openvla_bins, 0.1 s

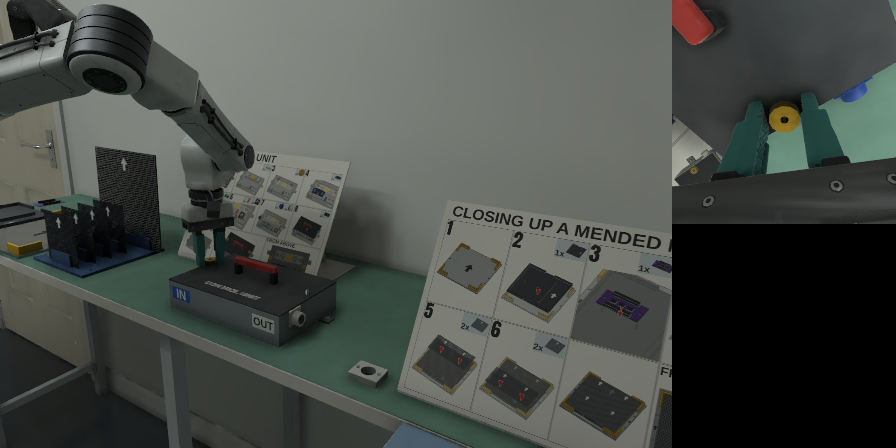R -266 75 1060, -1 96 28, -84 14 -53, 31. Base. Camera 452, 1 -96 -29

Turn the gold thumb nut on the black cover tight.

127 128 128 129 91 117 84 128 128 128
